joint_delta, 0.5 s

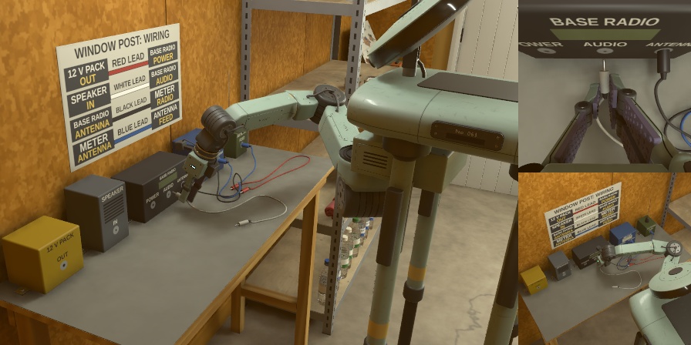R joints 52 109 -78 124 -90 78 68, 692 110 901, 41 7 -91, 16 -99 0, 11. Torso joints 575. Base. Camera -191 1105 1531, 50 -77 -39, -83 -55 3

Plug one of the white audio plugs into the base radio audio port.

R444501485384614568432490 B500500500
